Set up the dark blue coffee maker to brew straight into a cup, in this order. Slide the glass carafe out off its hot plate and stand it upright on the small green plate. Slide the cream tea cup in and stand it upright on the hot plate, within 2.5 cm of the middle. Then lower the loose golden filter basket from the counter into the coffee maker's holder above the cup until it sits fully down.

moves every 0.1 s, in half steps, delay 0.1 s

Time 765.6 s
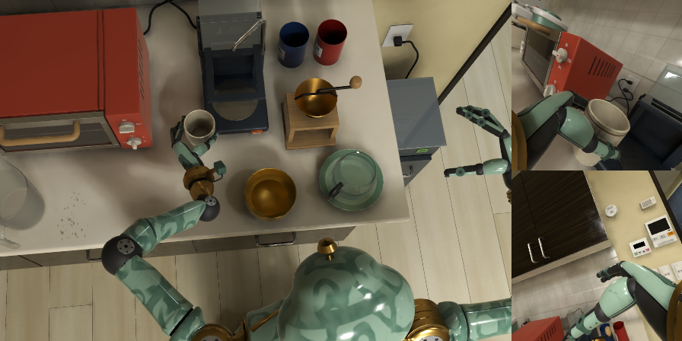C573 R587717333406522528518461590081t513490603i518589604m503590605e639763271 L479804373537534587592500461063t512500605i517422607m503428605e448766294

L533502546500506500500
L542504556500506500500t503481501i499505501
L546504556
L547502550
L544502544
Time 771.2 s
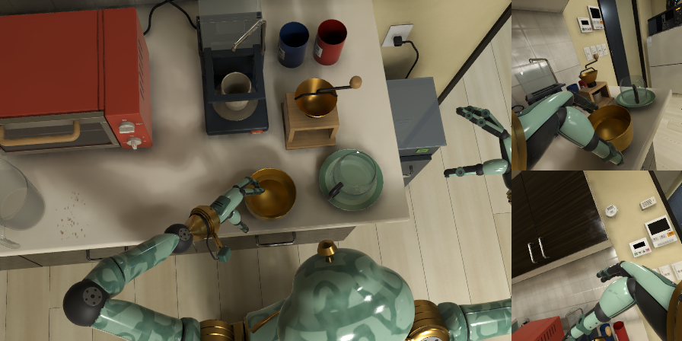C573 R587717333406522528518461590081t513490603i518589604m503590605e639763271 L508800326556583502465526410077t513507604i517418606m503415605e439745272

hold
hold
hold
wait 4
L499510497t500491500i500503499m500508500
L502520496t500488500i500506499m500512500
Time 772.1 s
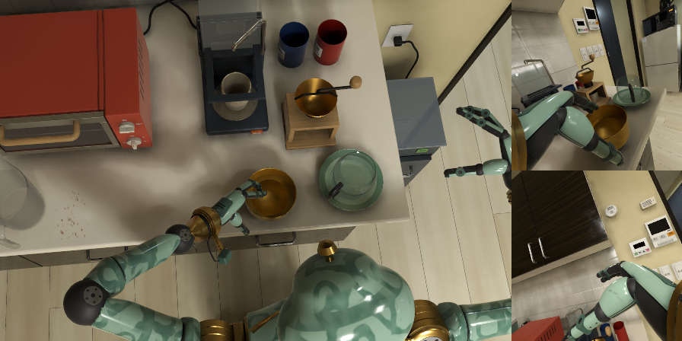C573 R587717333406522528518461590081t513490603i518589604m503590605e639763271 L509801325555583501463525411077t513506604i517418606m503415605e439745272

L503524497t500489500m500512500
L503524499t500490500i501508499m500512500
L501526498t500489500i501510500m500512500
L502526496t500488500i500511500m500512500
L501524498501500498500t500490500i500511500m500510500
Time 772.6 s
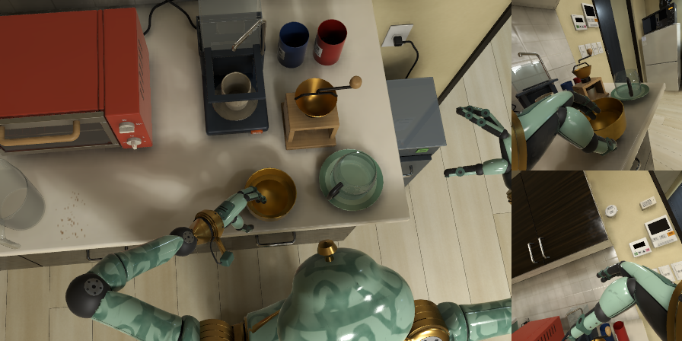C573 R587717333406522528518461590081t513490603i518589604m503590605e639763271 L510808325555583501463525411044t513489605i518431606m503434605e439750276

L501524498t500492500m500505500
L499524497t500497500i500506500m500504500
L499522497t500500499i500502500m500501500
L499514497t500495498i500505499m500503499
Lt500498500i500502500m500501500
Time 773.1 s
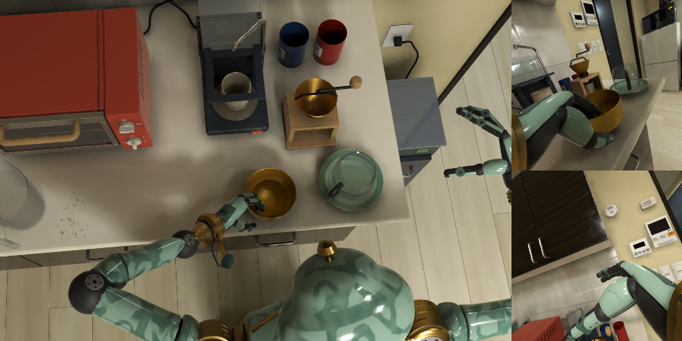C573 R587717333406522528518461590081t513490603i518589604m503590605e639763271 L510814325556583501463526411027t513481604i518441606m503442605e438757278

Lt500494499i500505499m500502499
Lt501490498i500507498m500504499
Lt500498500i500504500m500504500
Lt499499501i500502501m500504501
Lt499501502i500501502m500503501
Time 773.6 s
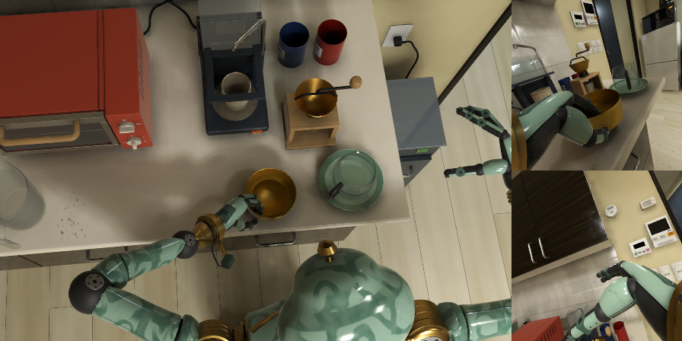C573 R587717333406522528518461590081t513490603i518589604m503590605e639763271 L510814325556583501463526411014t513474604i518447605m503447605e438757278

Lt499498501i500504500m500505500
Lt500496500i500506500m500505500
Lt500495500i500506500m500505500
Lt500495500i500505500m500505500
Lt500495500i500506500m500506500
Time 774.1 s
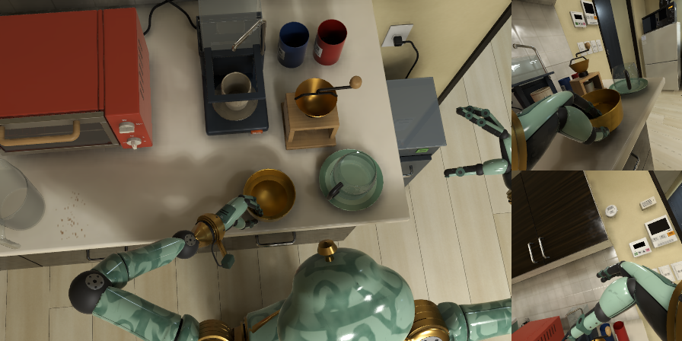C573 R587717333406522528518461590081t513490603i518589604m503590605e639763271 L510814325556583501463526411004t513470605i518454606m503453606e438757278

L499496497t500495500m500505500
L497482501t500494498i500505498m500502499
L496466505499500502500t502480491i499513493m501506496
L492448518499496502500t504468482i498521488m501510493
L491434533500490500500t505466479i496523487m501512493
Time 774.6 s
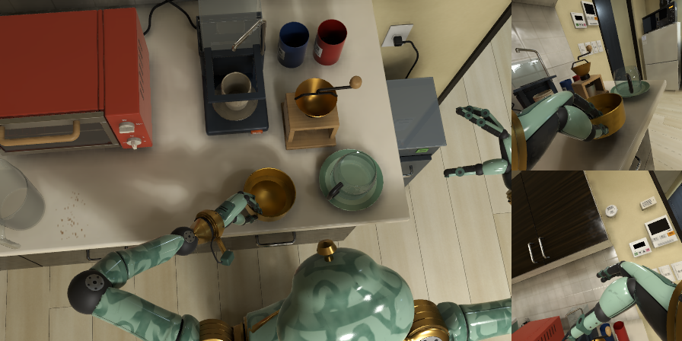C573 R587717333406522528518461590081t513490603i518589604m503590605e639763271 L509809327555583501463525410000t513467604i520457605m504455606e438753277

L485428548501486498500t505466480m501513492
L482430555501482498500t505468480i497523486
L481428557502482501500t506468481i497524486
L482428555502482501500
L482430549503484499500
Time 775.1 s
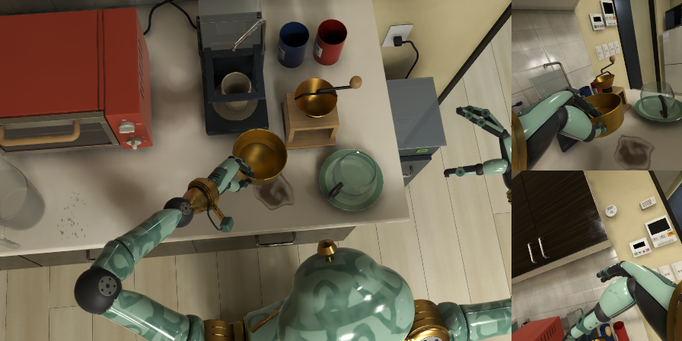C573 R587717333406522528518461590081t513490603i518589604m503590605e639763271 L505789342554584509477525406000t512466604i518456605m501456605e445737276

L485436541503486499500
L489452532501490498500
L490472524500492500500
L493486512
hold
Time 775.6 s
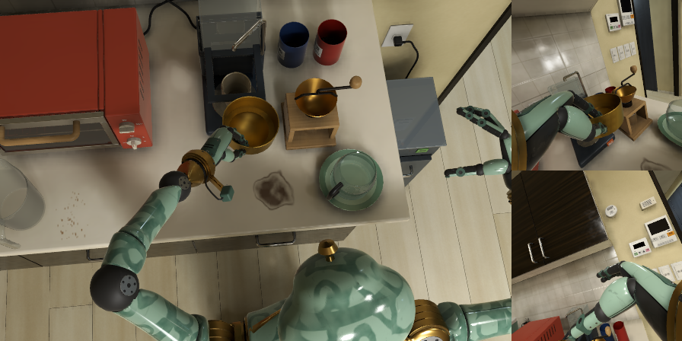C573 R587717333406522528518461590081t513490603i518589604m503590605e639763271 L502776352553583514487525404000t512466604i518456605m501456605e454728276

hold
L497500497503500499500
hold
hold
hold
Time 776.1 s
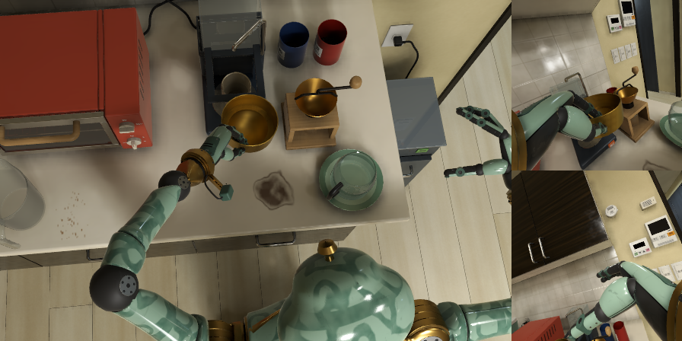C573 R587717333406522528518461590081t513490603i518589604m503590605e639763271 L502776352554583515487526404000t512466604i518456605m501456605e454728276

hold
L494488510502498494500
L489476526504498491500
L488474534506496492500
L488478540506494492500
L486486555505490493500
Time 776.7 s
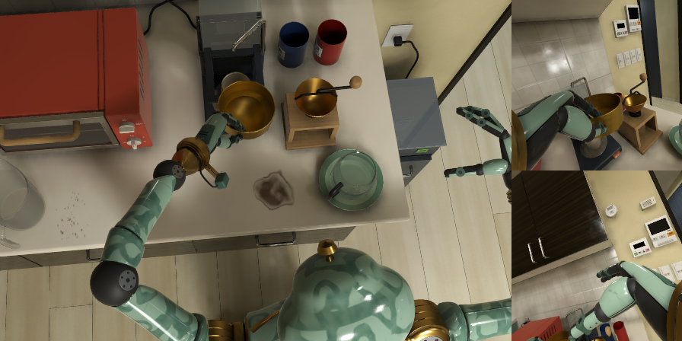C573 R587717333406522528518461590081t513490603i518589604m503590605e639763271 L500772359558580519491529405000t512466604i518456605m501456605e453729279

L482494570505486493500
L483498577504486495500
L485502578503490497500
L488508566503494499500t505468481i498525486m503513493
L491518548
